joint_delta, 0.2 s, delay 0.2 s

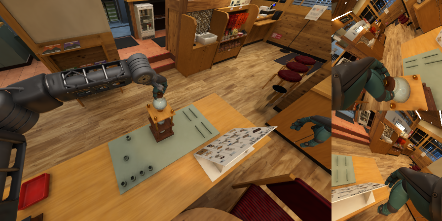R joints 80 84 -67 107 75 -70 30, 536 -458 411, 0 0 -100, 99 -11 0, 62, tips 15 8 125, 23 85 126, 6 85 126, -10 41 66. L joints 109 39 -102 93 78 -62 38, 639 142 416, 4 10 -99, -94 33 0, 42, tips 15 -18 124, 24 -74 125, 6 -75 125, -10 -43 56. Torso joints 495. Head 13 52. Camera 234 16 813, 61 13 -78, 22 -98 0

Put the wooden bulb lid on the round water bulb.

R500500500500500500500499t500500500i500500500m500500500r500500500 L490499500497498508502486t501489498i499505499m500506498r500500500 E499500
